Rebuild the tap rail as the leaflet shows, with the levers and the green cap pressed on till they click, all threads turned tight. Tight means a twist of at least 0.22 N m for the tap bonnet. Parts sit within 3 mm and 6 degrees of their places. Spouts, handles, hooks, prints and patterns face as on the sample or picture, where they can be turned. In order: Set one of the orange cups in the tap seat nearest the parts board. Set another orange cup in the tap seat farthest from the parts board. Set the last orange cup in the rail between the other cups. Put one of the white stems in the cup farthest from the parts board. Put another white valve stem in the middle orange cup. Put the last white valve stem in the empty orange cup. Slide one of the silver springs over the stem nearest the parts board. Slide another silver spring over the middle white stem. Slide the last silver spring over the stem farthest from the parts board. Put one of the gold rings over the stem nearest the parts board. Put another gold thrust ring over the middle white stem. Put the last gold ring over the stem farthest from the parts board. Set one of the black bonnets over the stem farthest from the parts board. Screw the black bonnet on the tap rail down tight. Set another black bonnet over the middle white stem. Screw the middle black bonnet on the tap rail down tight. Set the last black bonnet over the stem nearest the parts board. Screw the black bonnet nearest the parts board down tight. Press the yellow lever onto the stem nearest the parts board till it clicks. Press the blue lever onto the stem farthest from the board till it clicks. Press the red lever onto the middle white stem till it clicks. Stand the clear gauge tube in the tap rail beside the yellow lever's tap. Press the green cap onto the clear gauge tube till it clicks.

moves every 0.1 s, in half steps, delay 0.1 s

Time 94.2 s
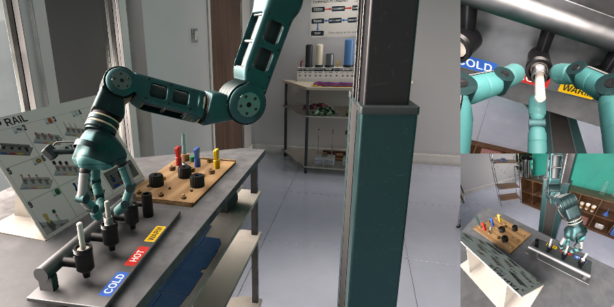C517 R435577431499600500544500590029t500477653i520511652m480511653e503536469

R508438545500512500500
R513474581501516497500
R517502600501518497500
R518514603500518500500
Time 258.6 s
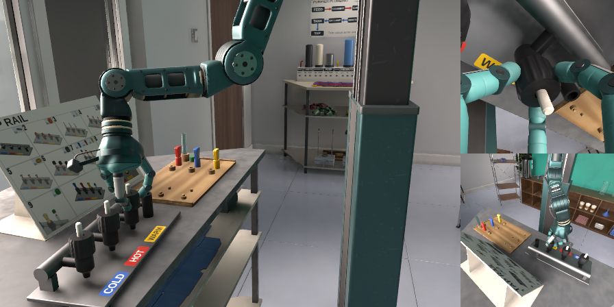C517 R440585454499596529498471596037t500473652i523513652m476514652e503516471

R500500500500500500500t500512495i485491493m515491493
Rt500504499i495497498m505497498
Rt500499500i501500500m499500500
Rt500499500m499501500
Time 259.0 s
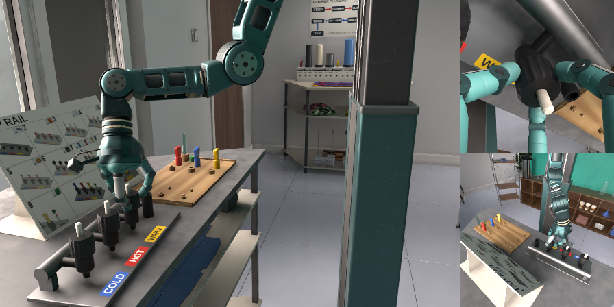C517 R440585454499596529498471596039t500472652i524514652m476514652e503516471

Rt500498500i501501500m499501500
Rt500498500i502501500m498501500
Rt500496500i503502500m497502500
hold
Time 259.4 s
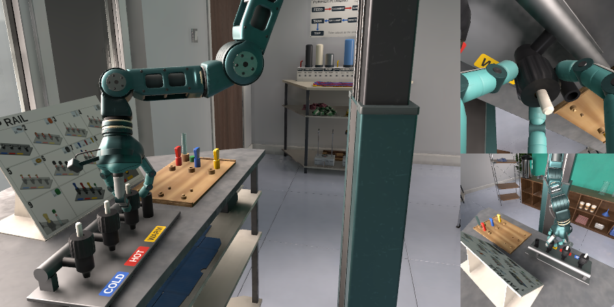C517 R440585454499596529498471596045t500469652i526515653m473515652e503516471

Ri503502500
hold
R501500502500492500500t500499500
R501500502500454500500
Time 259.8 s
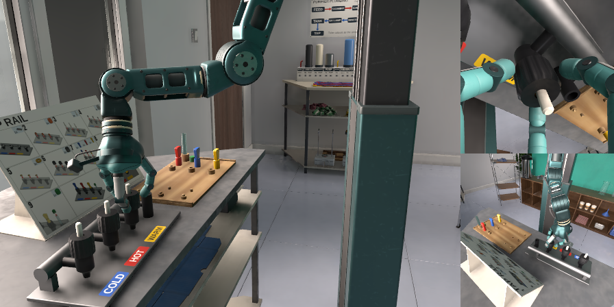C517 R440585454499596529495471595050t500467652i529517653m471517652e503516471

R504502503500412500500
R505500502500394500500m499500500
R505500502500392500500
R502500504500390500500
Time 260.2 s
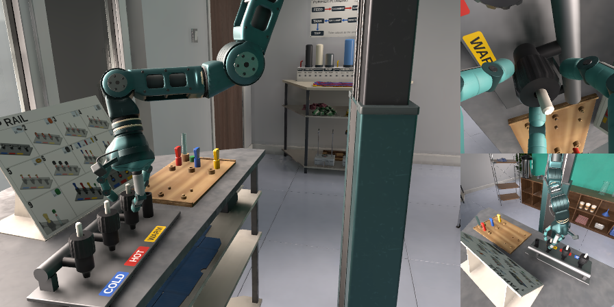C517 R441585455479595521433470568051t500466652i529517653m471517652e504516472

R502500504500388500500
R499500503499390498500
R499500503501390497500
R499500503500390500500
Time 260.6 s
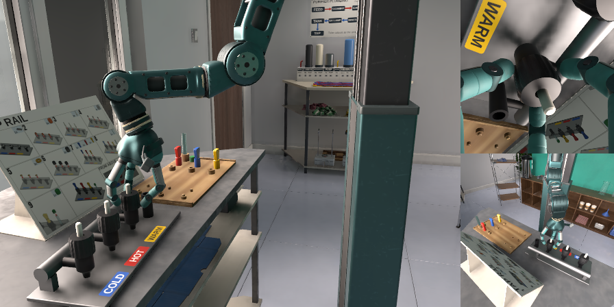C517 R441585455471596499404471496051t500466652i529517653m471517652e504516472

R499500503500390500500
R499500503500390500500
R496498502500390500500
R496500502500390500500
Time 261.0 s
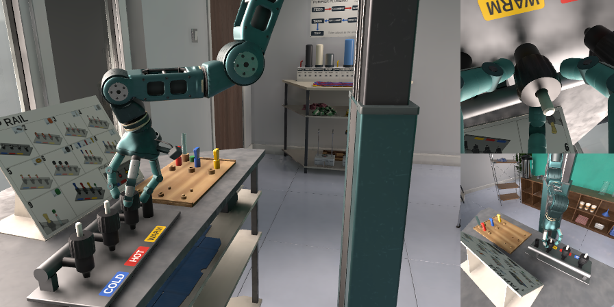C517 R440585455481596477439470427051t500466652i529517653m471517652e504516472

R497500499500390500500
R497500499500390500500
R497500499500390500500
R497500499501390502500
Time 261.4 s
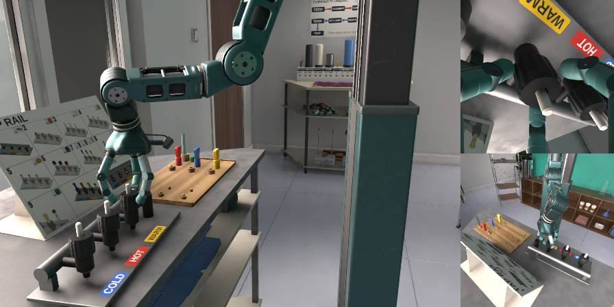C517 R440585455505595471513470405051t500466652i529517653m471517652e503516472

R499500498501390502500
R498500496500390500500
R498500496500398500500t500502500i497498500m502499500
R497500499500438500500t500504500i495497500m504498500
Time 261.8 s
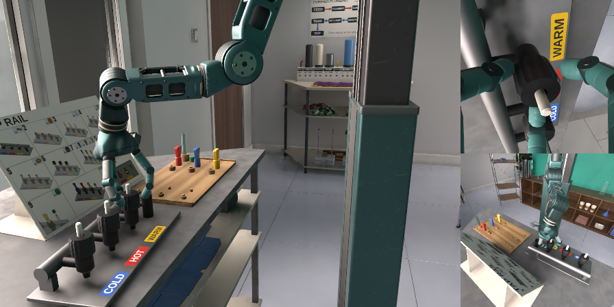C517 R440585455524596483578470445051t500466652i529517653m471517652e503516471

R501500502500480500500t500504500
Rt500504500i495497500m504498500
Rt500504500i495497500m504498500
R500500500t500505500i499500500m504498500
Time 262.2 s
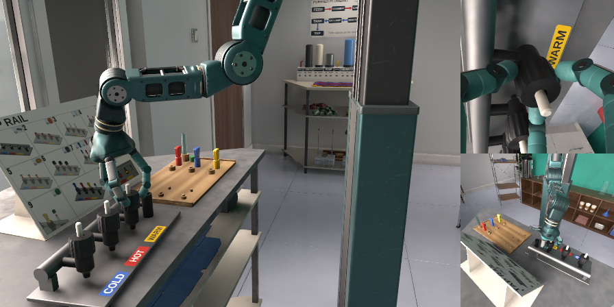C517 R440585455526596486583470452041t500471652i524514653m475515652e503516472

R500500500500500500500t500503499i495497498m504498499
Rt500509497i487493494m511493495
Rt500511495i483490492m515492493
Ri484491493
